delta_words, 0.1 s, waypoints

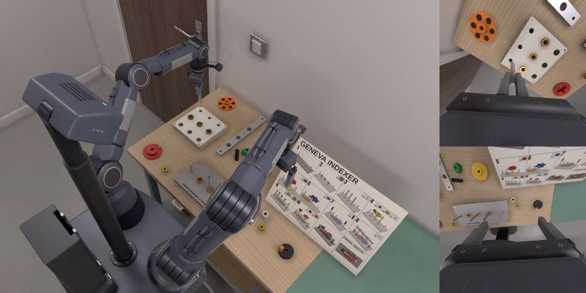R 174 981 664, 0 100 0, 69 0 -72, 110. L -84 1128 1184, -1 100 0, -28 0 -96, 12. Base. Camera 1292, 0 79 61, 100 0 0

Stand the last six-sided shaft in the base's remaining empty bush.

R right 1 near 1 tipaway 0 L right 1 up 17 near 69 tipaway 0 close 12 B500499500
